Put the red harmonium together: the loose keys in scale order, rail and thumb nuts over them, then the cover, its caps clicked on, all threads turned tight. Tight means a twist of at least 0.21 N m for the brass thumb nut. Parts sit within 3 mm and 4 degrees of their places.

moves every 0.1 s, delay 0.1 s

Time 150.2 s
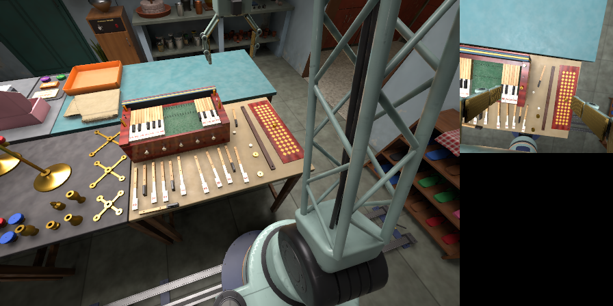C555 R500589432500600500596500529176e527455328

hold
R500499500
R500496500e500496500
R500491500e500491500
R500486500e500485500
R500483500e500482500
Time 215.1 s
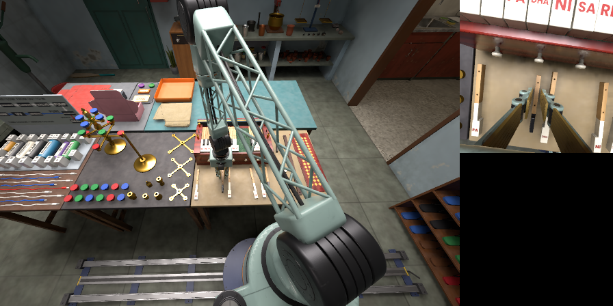C555 R487742375500600500600500503022e480540390

R500500500500500500478
hold
hold
hold
R500499500
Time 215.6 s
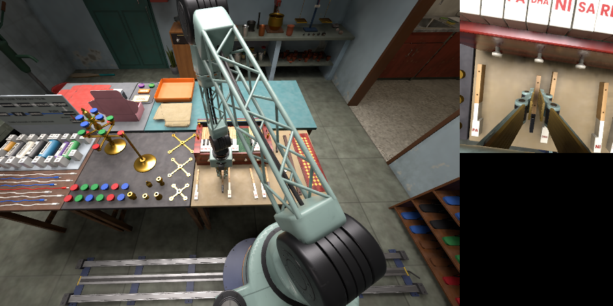C555 R487742375500600500600500503011e480540390

R500494500
R500489500
R500485500
R500482501
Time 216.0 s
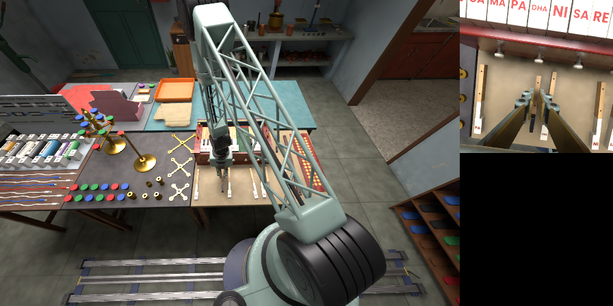C555 R487739375500600500600500503011e480538389

R500473502
R501462503
R503452506
R504448510
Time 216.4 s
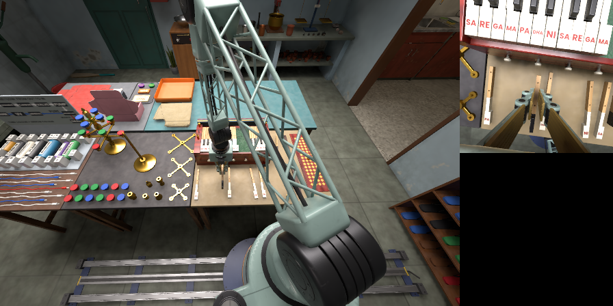C555 R488723377500600501600500503011e485521382

R506448517
R508451523
R511458531
R513464539
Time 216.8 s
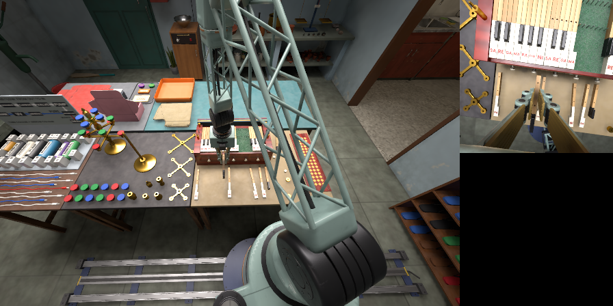C555 R490705384500600500600500503011e493505375

R516475546
R518484551
R519495553
R520501554
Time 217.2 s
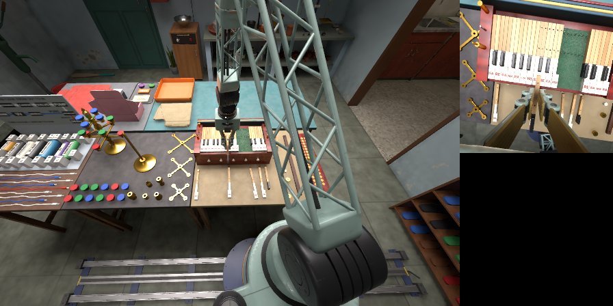C555 R497695405499600498600501503011e508497374

R520505554
R519506553
R519506552
R518507551
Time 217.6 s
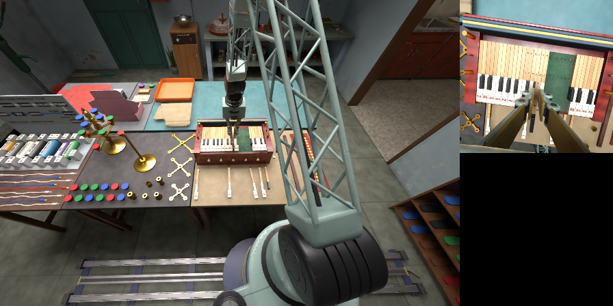C555 R505697427499600498600501503011e516504382

R516507545
R513507535
R508510521
R503513509
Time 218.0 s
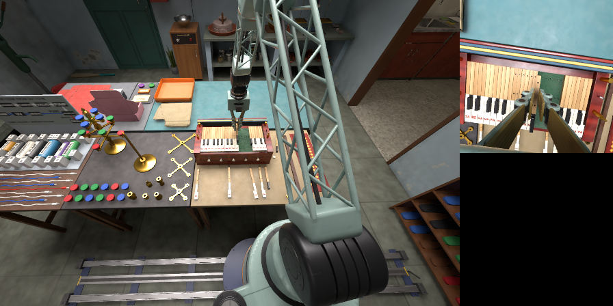C555 R510699441499600498600501503011e521510387

R500510503
hold
hold
hold
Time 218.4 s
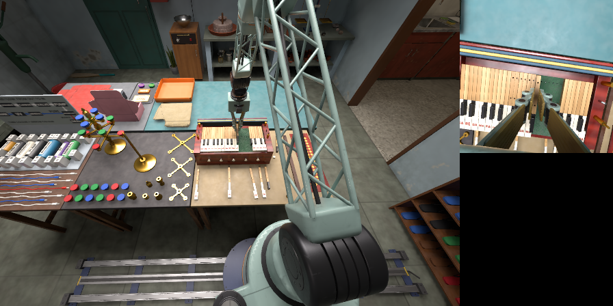C555 R511702443500600500600500503011e521513389

hold
R500502500
R500504500
R500505500
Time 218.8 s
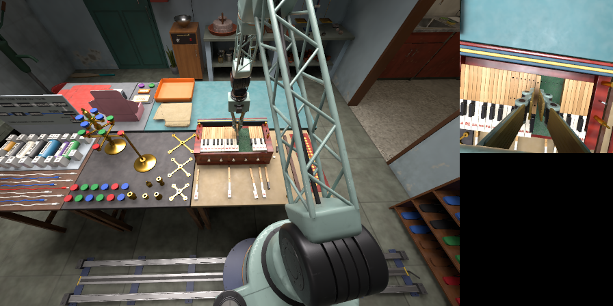C555 R511703443500600500600500503011e521514389

R500505499
R500505499
R500506500
R500505500
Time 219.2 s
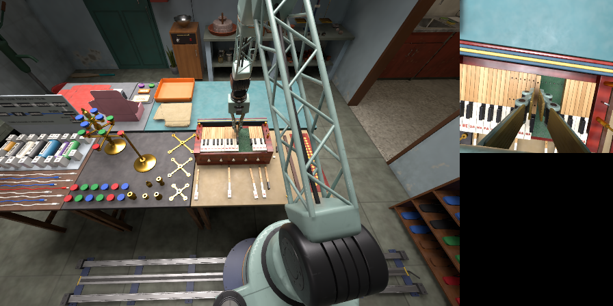C555 R511705443500600500600500503011e520515390

R500504500
R500503500
R499504500
hold
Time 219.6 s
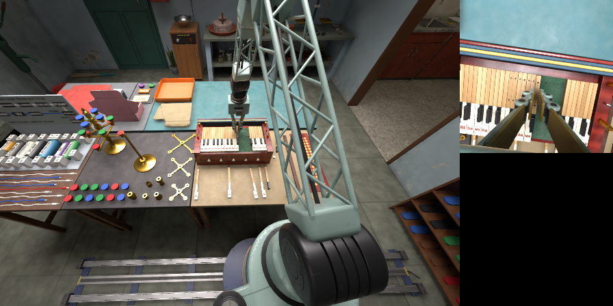C555 R511707443500600500600500503011e520516391

hold
hold
hold
R500500500500500500511
hold
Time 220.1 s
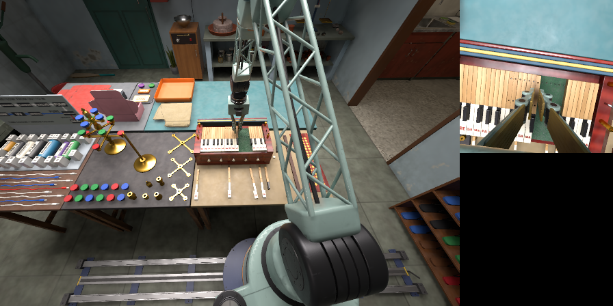C555 R510707443500600500600500503011e520517391

hold
hold
R500499500
R500496500
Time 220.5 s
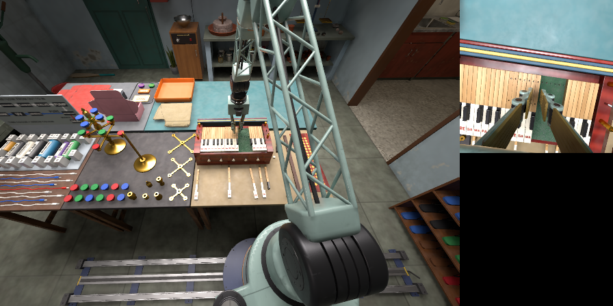C555 R510707443500600500600500503022e520517391

R500491500
R498486498
R494484494
R486488485
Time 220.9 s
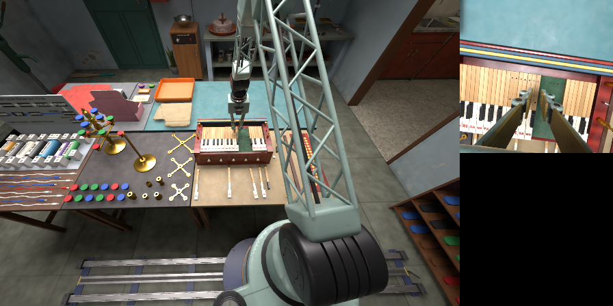C555 R510704442500600500600500503022e520514389

R477494477
R469498468
R464500463
R462501460
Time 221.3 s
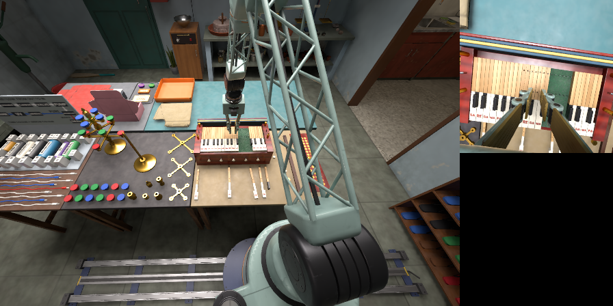C555 R500701431500600501600500503022e510508383

R461501460
R461501461
R461501460
R462502460
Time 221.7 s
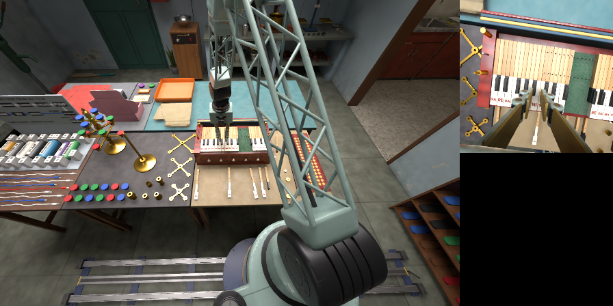C555 R483701415501600501600499503022e496505376

R462502460
R462502460
R462504460
R462509461
